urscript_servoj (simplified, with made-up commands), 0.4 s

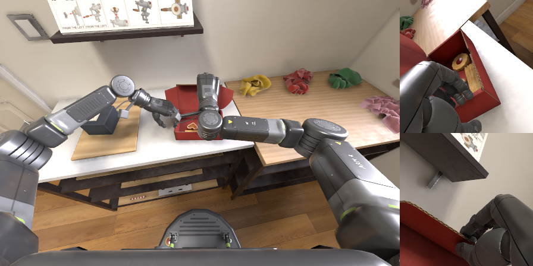R joints 72 22 -85 109 -27 -84 88, 584 -12 213, 86 0 -51, 51 1 86, 0, tips 15 39 124, 21 50 125, 4 51 125, -13 51 122, -28 52 109. L joints 70 44 -67 90 105 -66 -52, 489 130 77, 1 -10 -99, -4 99 -10, 31, tips 15 -24 125, 21 -70 125, 4 -70 125, -13 -70 121, -27 -73 109. Torso joints 256. Base. Camera 103 1 537, 60 0 -80, -1 -100 0
right: servoj([1.2509, 0.3893, -1.4915, 1.8967, -0.4720, -1.4746, 1.5304])
right: rq_move(255)
right: set_thumb([0.015, 0.039, 0.124])
right: set_index([0.021, 0.050, 0.125])
right: set_middle([0.004, 0.051, 0.125])
right: set_ring([-0.013, 0.051, 0.122])
right: set_little([-0.028, 0.052, 0.109])
left: servoj([1.2234, 0.7752, -1.1761, 1.5714, 1.8384, -1.1530, -0.9034])
left: rq_move(173)
left: set_thumb([0.015, -0.024, 0.125])
left: set_index([0.021, -0.070, 0.125])
left: set_middle([0.004, -0.070, 0.125])
left: set_ring([-0.013, -0.070, 0.121])
left: set_little([-0.027, -0.073, 0.109])
set_torso([0.256])
set_base([0.000, 0.000, 0.0000])

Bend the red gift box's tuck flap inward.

right: servoj([1.1576, 0.3717, -1.6002, 1.7693, -0.8553, -1.4767, 1.7229])
right: set_thumb([0.021, 0.077, 0.101])
right: set_index([0.019, 0.028, 0.114])
right: set_middle([0.005, 0.041, 0.119])
right: set_ring([-0.012, 0.044, 0.119])
right: set_little([-0.027, 0.051, 0.108])
left: servoj([1.2211, 0.7717, -1.1852, 1.5702, 1.8278, -1.1543, -0.9024])
left: rq_move(168)
left: set_thumb([0.015, -0.024, 0.124])
left: set_index([0.021, -0.073, 0.126])
left: set_ring([-0.013, -0.070, 0.122])
left: set_little([-0.027, -0.072, 0.109])
set_base([0.000, 0.000, -0.0001])
